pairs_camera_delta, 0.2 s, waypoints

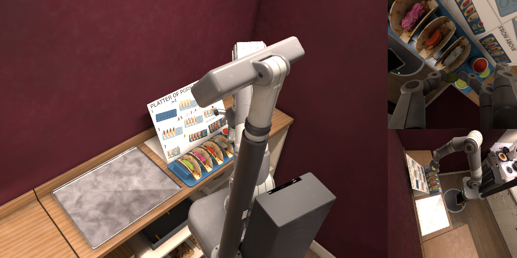R 169 29 1618, -13 66 74, 10 -73 67, 25, tips 0 -25 176, 30 105 172, 0 22 178, -30 99 175. Base. Camera 2083, 5 -74 -67

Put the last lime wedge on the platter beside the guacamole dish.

position x=+38 y=-15 z=+25 rotation rx=+2.0 ry=-13.8 rz=-11.0 grip=-14 thumb thumb_x=+0 thumb_y=+8 thumb_z=-2 index index_x=+0 index_y=+3 index_z=-2 middle middle_x=+0 middle_y=-11 middle_z=-3 ring ring_x=+0 ring_y=+0 ring_z=+0 | base forward=+0 left=+0 turn_left=+0.0
